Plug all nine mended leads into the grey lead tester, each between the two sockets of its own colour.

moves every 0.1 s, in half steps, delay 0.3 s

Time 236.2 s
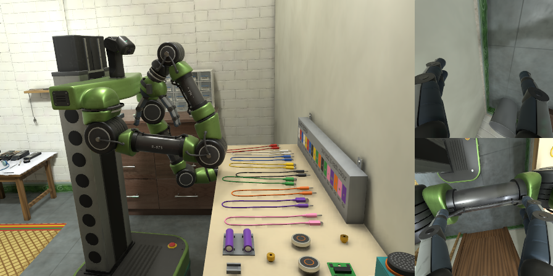C516 R453563517500600500598500478126t500425646i512574647m488574647e498588509 L560705650547588506414545523126t500575645i512426647m488426647e464661635

R497500499 L500498500
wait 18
R498496501 L497496499
R498492501e500496500 L497492499e500494500
R498484501e500488500 L497484499e500486500
R497476499e500480500 L500476500e502476499
R497468499e499472498 L500466500e502466499
R497460499e499464498 L500458500e502458499
R497452499e500454500 L498450501e502450499
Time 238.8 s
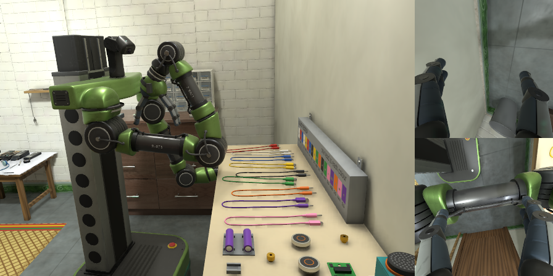C516 R453561518500600500598500478126t500425646i512574647m488574647e498586509 L560704649547588506414545523126t500575645i512426647m488426647e463660635

R497444499e500446500 L498442501e502446499
R497434499e500438500 L498434501e503444501
R498432501e502436499 L500432500e503442501
R498434501e500438500 L500432500e503442501
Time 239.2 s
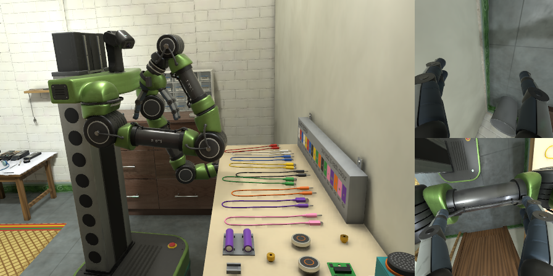C516 R453555517500600500598500478126t500425646i512574647m488574647e498579509 L560698649547588506414545523126t500575645i512426647m488426647e463653635

R498440501e500442500 L500438500e502442499
R497442499e500446500 L499442498e502442499
R497444499e499446498 L497442499e502442499
R497442499e499446498 L497442499e502442499
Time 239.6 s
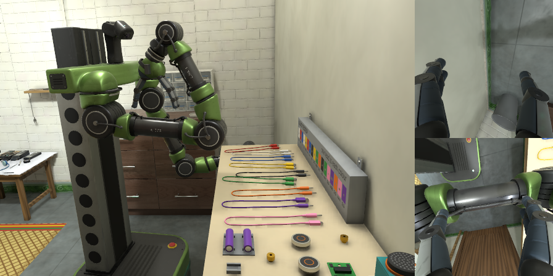C516 R453546517500600500598500478126t500425646i512574647m488574647e498571509 L560689650548588506414545523126t500575645i512426647m488426647e464646635

R497442499e500444500 L498440501e502442499
R497444499e500446500 L498442501e502442499
R497442499e500446500 L500440500e502442499
R497442499e500446500 L500442500e502442499
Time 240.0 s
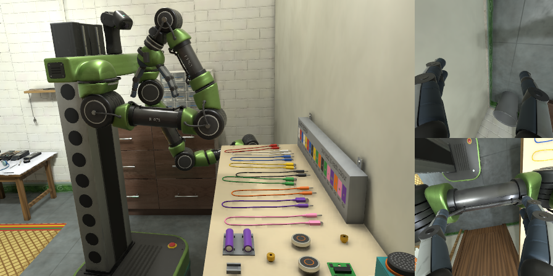C516 R453537517500600500598500478126t500425646i512574647m488574647e498562509 L560680649548588506414545523126t500575645i512426647m488426647e464637635

R497444499e500446500 L499442498e502442499
R498442501e500444500 L497440499e502442499
R498442501e500446500 L497440499e502442499
R498442501e500446500 L498442501e502442499
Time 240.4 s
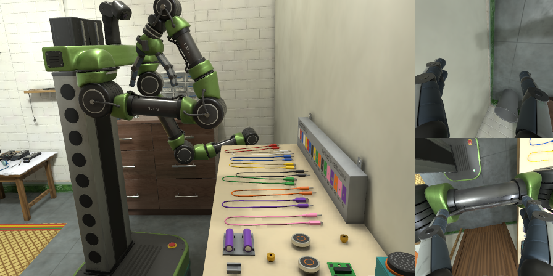C516 R453528517500600500598500478126t500425646i512574647m488574647e498553509 L560671650548588506414545523126t500575645i512426647m488426647e464628635

R497444499e500446500 L498444501e502442499
R497444499e499448498 L500444500e502442499
R497444499e499448498 L500444500e502442499
R497440499e500444500 L500440500e502442499
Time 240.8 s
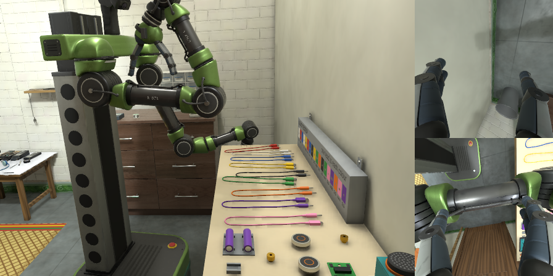C516 R453519518500600500598500478126t500425646i512574647m488574647e498544509 L560662649548588506414545523126t500575645i512426647m488426647e464619635

R497440499e500444500 L497440499e502442499
R497442499e500446500 L497440499e502442499
R497444499e500448500 L497442499e502442499
R497442499e500446500 L500440500e503442501
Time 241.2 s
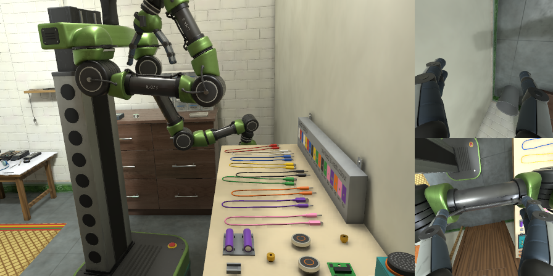C516 R453510517500600500598500478126t500425646i512574647m488574647e498535509 L560653650547588506414545523126t500575645i512426647m488426647e464610635

R497442499e500446500 L500442500e503442501
R497444499e500448500 L498442501e503442501
R496444500e500446500 L498442501e502442499
R496442500e500446500 L497440499e502442499
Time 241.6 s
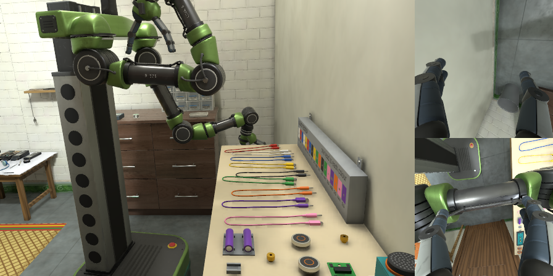C516 R453501517500600500598500478126t500425646i512574647m488574647e498526509 L560644649547588506414545523126t500575645i512426647m488426647e464602635

R497440499e500444500 L497440499e502442499
R498442501e500444500 L497440499e502442499
R498444501e500446500 L498442501e502442499
R498446501e500448500 L500444500e503442501
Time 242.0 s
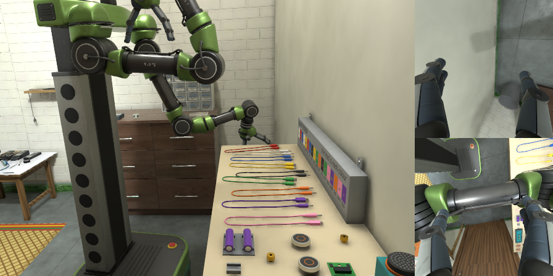C516 R453491517500600500598500478126t500425646i512574647m488574647e498515509 L560634650548588506414545523126t500575645i512426647m488426647e464590635

R497444499e500448500 L500442500e503442501
R497444499e499448498 L499442498e502442499
R497442499e499446498 L497440499e502442499
R497442499e500446500 L497442499e502442499
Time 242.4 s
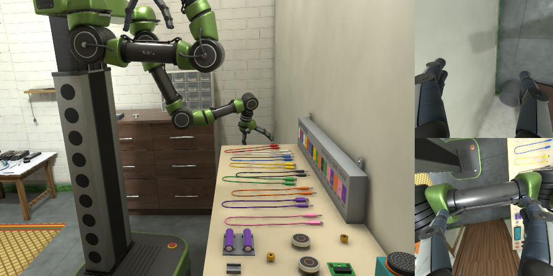C516 R453483518500600500598500478126t500425646i512574647m488574647e498508509 L560626650547588506414545523126t500575645i512426647m488426647e464584635

R496442500e500444500 L498442501e503442501
R496442500e500446500 L498442501e503442501
R496448500e500450500 L498446501e502442499
R497454499e497458499 L497452499e500442500
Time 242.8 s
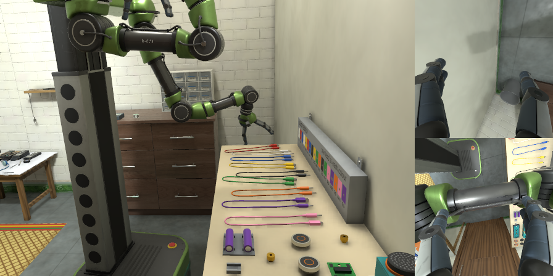C516 R453475517500600500598500478126t500425646i512574647m488574647e498499509 L560617649548588506414545523126t500575645i512426647m488426647e464575635

R497464499e497468499 L497462499e500452500
R497472499 L499470498e502464499
R497482499 Le502478499
hold
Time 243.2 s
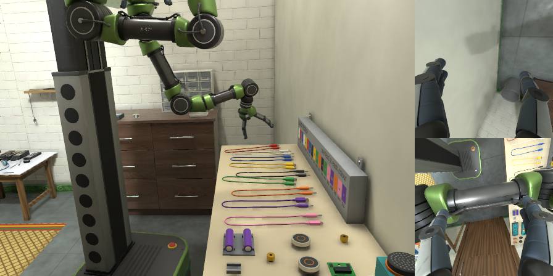C516 R453466518500600500598500478126t500425646i512574647m488574647e498491509 L560609650547588506414545523126t500575645i512426647m488426647e463566635

L498494501
hold
hold
R496494500 L497494499
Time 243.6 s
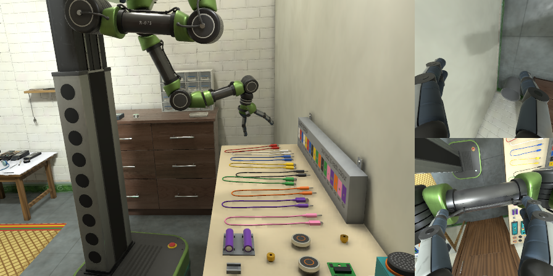C516 R453463517500600500598500478126t500425646i512574647m488574647e498488509 L560606649548588506414545523126t500575645i512426647m488426647e463562635

R497484499e500486500 L497482499e503484501
R497466499e500470500 L497466499e503466501
R497448499e500452500 L498446501e504450500
R496434500e502438499 L498432501e504442500
R496430500e502434499 L498428501e504440500
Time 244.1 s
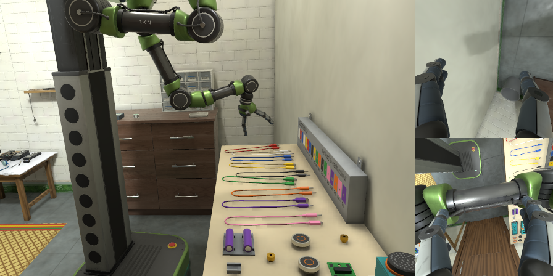C516 R453462517500600500598500478126t500425646i512574647m488574647e498487509 L560605650547588506414545523126t500575645i512426647m488426647e463561635

R496432500e500436500 L499432498e504440500
R497442499e500446500 L499442498e504440500
R497456499e498462501 L499456498e502444499
hold
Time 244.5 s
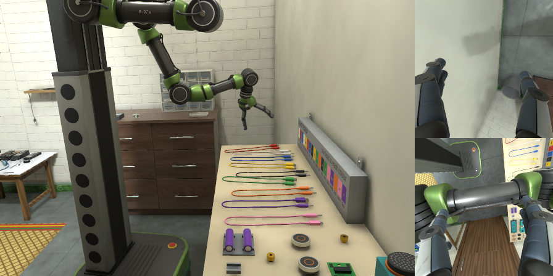C516 R453453517500600500598500478126t500425646i512574647m488574647e498478509 L560596650548588506414545523126t500575645i512426647m488426647e463553635

hold
hold
hold
hold
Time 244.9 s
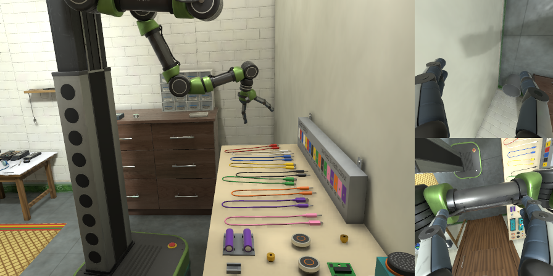C516 R453446517500600500598500478126t500425646i512574647m488574647e498470509 L560588649548588506414545523126t500575645i512426647m488426647e463544635

R496510505505498509500t500506500i500494500m500494500 L494494489502506499500t500493500i500507500m500507500
R495522512509496518500t500512500i500488500m500488500 L492492477501514497500t500488500i500512500m500512500
R492538520515492533500t500511500i500489500m500489500 L488490456503528496500t500488500i500512500m500512500
R487546527523490547500t500511499i500490499m500490499 L483486439505538497500t500489500i500511500m500511500
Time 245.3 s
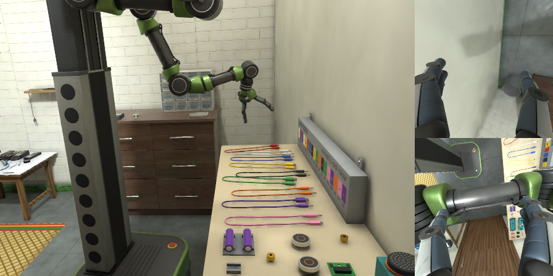C516 R453445517500600500598500478126t500425646i512573647m488573647e498470509 L560588649548588506414545523126t500575645i512426647m488426647e463544635

R478552539532488565500t500511499i500489499m500489499 L476484420507552496500t500489500i500511500m500511500
R465548550540488581500t500511500i500489500m500489500 L470478405510562497500t500489500i500511500m500511500
R457532559550490594500t500512500i500488500m500488500 L460476394510570497500t500489500i500511500m500511500
R452508568558494605500t500513496i500487496m500487496 L452472387512574498500t500489498i500511497m500511497
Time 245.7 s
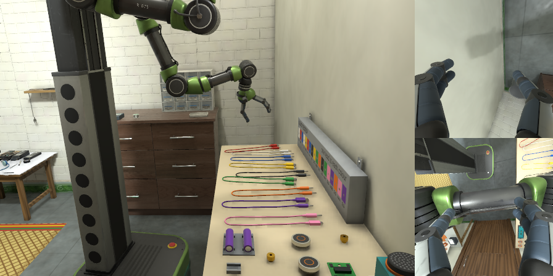C516 R451451521481598508597520483103t500440646i512559647m488559647e496481510 L559587643549587501419546536102t500560646i512441647m488441647e461545634

R463478572565500610500t500512493i500488493m500488493 L446472388512576498500t500489494i500511493m500511493
R479454572568508611500t500513486i500487486m500487486 L440470391513576500500t500488488i500512487m500512487
R506432567565516610500t500512487i500488487m500488487 L440470398513574500500t500488486i500512487m500512487
R533422562562524610500t500511491i500489491m500489491 L439472406515570499500t500489489i500511490m500511490
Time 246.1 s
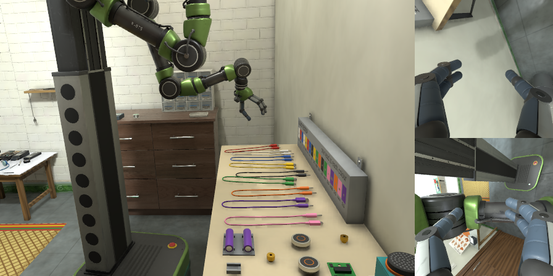C516 R444455531436571528574567500071t500455644i512543645m488543645e483509515 L553583626548587488439543566074t500546645i512455645m488455645e454547630

R568416557560534609500t500511496i500490496m500490496 L439472415515568499500t500489494i500511495m500511495
R600418553555544609500t500510499i500489499m500489499 L436474421516566501500t500490498i500510499m500510499
R633428547549554610500t500504499i500498500m500498500 L436472425516564501500t500488500i500512500m500512500
R659446540542560609500t500511494i500492497m500492497 L434474431514560501500t500496498i500502499m500502499
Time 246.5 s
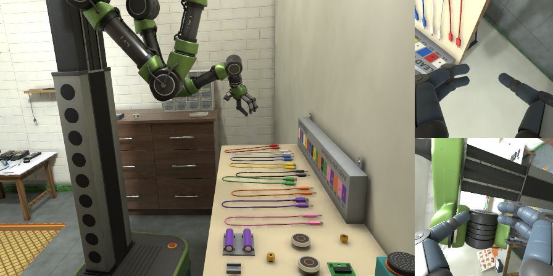C516 R446442543414502551519594528039t500471630i512527631m488527631e458534521 L543579608540588476474536589041t500530630i512472631m488472631e445549628

R684474532533564609500t500505500i500495500m500495500 L436474434514558501500t500488494i500509496m500509496
R698502524525568607500 L437474441514556501500t500498499i500502499m500502499
R707536515514570608500t500499502i500500501m500500501 L438474447515554499500t500489495i500509497m500509497
R708566508506570605500t500511494i500491496m500491496 L441476452515552499500t500501503i500500502m500500502
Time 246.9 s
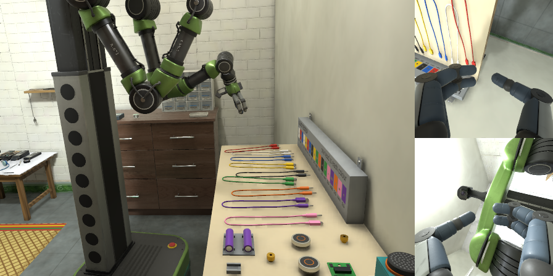C516 R465431550442450565481585549023t500480627i512520629m488520629e445542523 L534575598532590472501529596024t500521629i512480630m488480630e442549628

R699598499498568603500t500501500i500500501m500500501 L443478456515548499500t500495498i500504499m500504499
R681620491491564599500t500507497i500494498m500494498 L445478461513546500500t500505504i500498502m500498502
R648628485488556588500t500495504i500503502m500503502 L454480468511538499500
R615624482484546576500 L461482473509532500500t500504503
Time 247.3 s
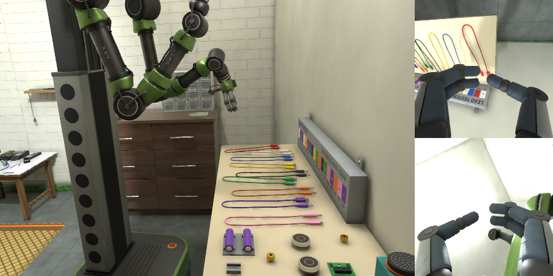C516 R499436553504429570459563566011t500486626i512514629m488514629e430547525 L525571589524593472529521593011t500514627i512485629m488485629e438550628

R593620483484538567500 L465486478509528500500
R581634482480536569500 L464486478509528500500
R574656477475536577500 L461484478511530499500
R560686468469538587500 L458482477512534498500
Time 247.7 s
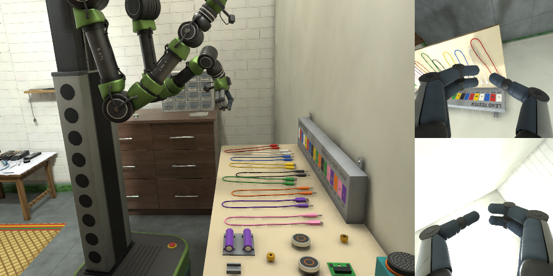C516 R526458550558450565454546576016t500483629i512516630m488516630e419549525 L517568583518595474550514586016t500517629i512484630m488484630e435550629

R543708461465538596500 L456480476512536498500
R514720459462536599500 L456480476512538498500
R488718456462530599500 L457480478512536498500
R460706458464524598500 L457482479512534498500
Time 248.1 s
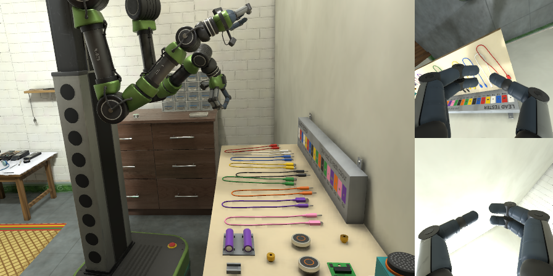C516 R537481546581484557452538579017t500482630i512516630m488516630e416550525 L512566580515596477562510578016t500517630i512484630m488484630e434550629

R437692458465520596500 L461482482512532498500
R409680460465514597500 L461482482512532498500
R385672461466510602500 L461482482512532498500
R361654465468504603500 L460482485510532497500
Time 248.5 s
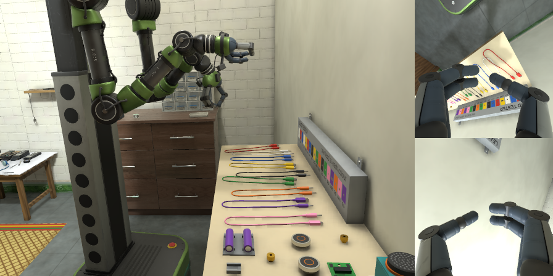C516 R536517539583538541448528580017t500482630i512516630m488516630e411550525 L505563577512597481576504565016t500517630i512484630m488484630e433550630

R347634472473500603500 L462482484510530497500
R351602479478498591500 L467484488510528497500
R366572487483498579500 L472486490508522498500
R394546493489496560500 L478488493506518499500
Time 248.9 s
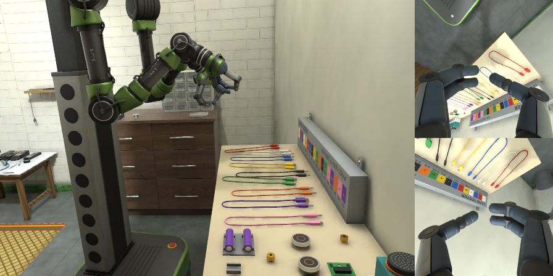C516 R518544533552581526441513580017t500482630i512516630m488516630e408550525 L499561574510598485586499551016t500517630i512484630m488484630e432550630

R418528496493496547500 L484492495504512500500
R447516498495498530500 L489494497504508498500
R470508500498500517500 L495496498502504499500
L496498500
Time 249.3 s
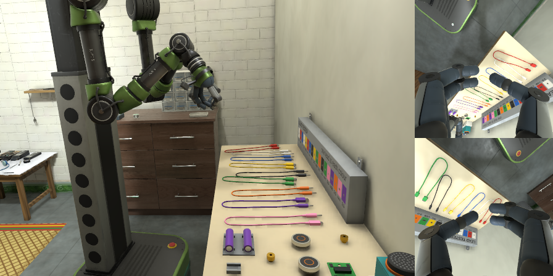C516 R496557530512598517438494578017t500482630i512516630m488516630e407550525 L495559572510599489592496539016t500517630i512484630m488484630e431550631

hold
hold
R498498501
hold
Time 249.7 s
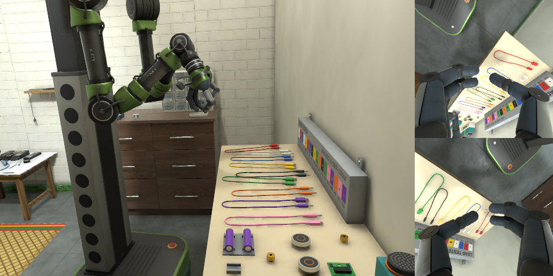C516 R492558530505599516438490578017t500482630i512516630m488516630e407550525 L494558572510599490592495538016t500517630i512484630m488484630e431550631

hold
hold
R496498502 L496498500
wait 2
L498498501
R498498501
hold
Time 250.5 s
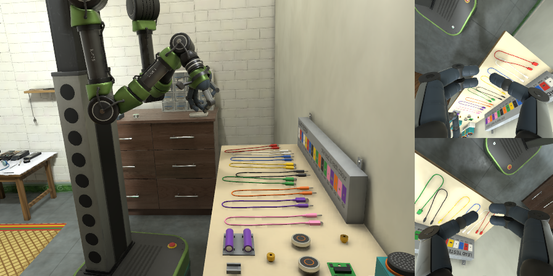C516 R492558530505599516438490578017t500482630i512516630m488516630e407550525 L494558572510599490592495538016t500517630i512484630m488484630e431550631

hold
R498496501 L498498501
R498490501e500490500 L498490501e500490500
R498476501e500476500 L498476501e500476500
R498460501e500460500 L498460501e500460500
R498444501e503450501 L498444501e502450499
R498430501e510444502 L498432501e503444494
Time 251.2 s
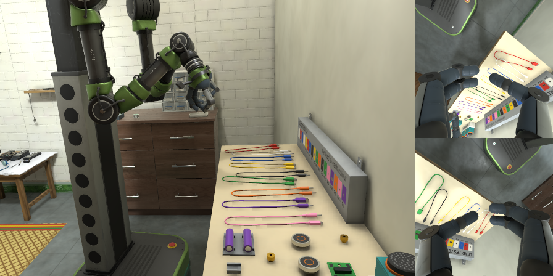C516 R492557530505599516438490578017t500482630i512516630m488516630e408550525 L494558572510599490592495538016t500517630i512484630m488484630e431550631

R498432501e507442501 L498432501e504442495
R498436501e504442500 L498436501e503442496
R497442499e500442500 L498440501e500442500
R497442499e500442500 L498442501e500442500
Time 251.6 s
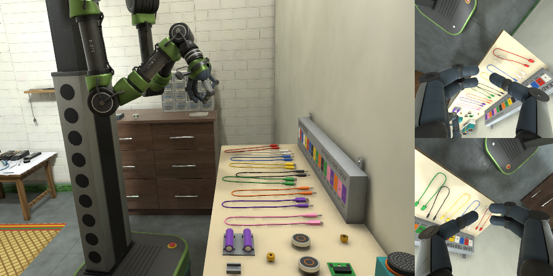C516 R492547530505599516438490578017t500482630i512516630m488516630e409541525 L494547572510599490592495538016t500517630i512484630m488484630e432541630

R498442501e500442500 L498442501e500442500
R498442501e500442500 L498442501e500442500
R498440501e502442499 L498440501e500442500
R498438501e503442501 L498440501e500442500
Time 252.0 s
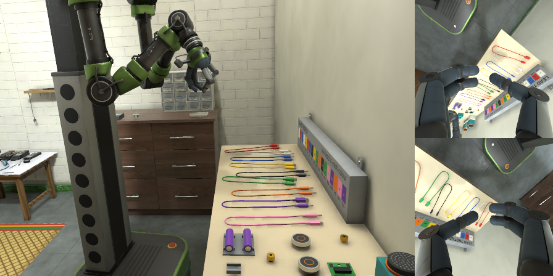C516 R492539530505599516438490578017t500482630i512516630m488516630e409534525 L494539572510599490592495538016t500517630i512484630m488484630e432534630

R498440501e500442500 L498440501e500442500
R496442502e500442500 L498442501e498442501
R496444502e497442499 L498444501e498442501
R496450502e493442499 L496450502e496442505
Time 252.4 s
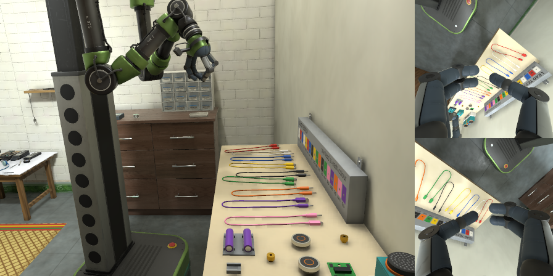C516 R492529530505599516438490578017t500482630i512516630m488516630e409523525 L494529572510599490592495538016t500517630i512484630m488484630e432523630

R498462501e493450499 L496462502e495450507
R498476501e493466499 L497476499e497466506
L497488499
hold
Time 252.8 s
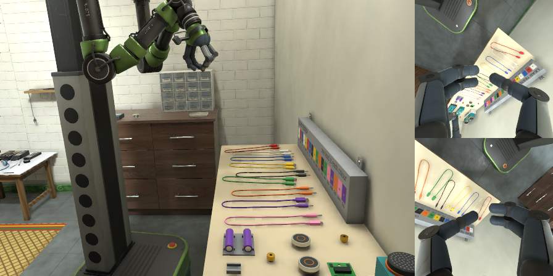C516 R492522530505599516438490578017t500482630i512516630m488516630e408516525 L494522572510599490592495538016t500517630i512484630m488484630e432516630

hold
hold
B501499500
B504495500
L498498501 B509489500
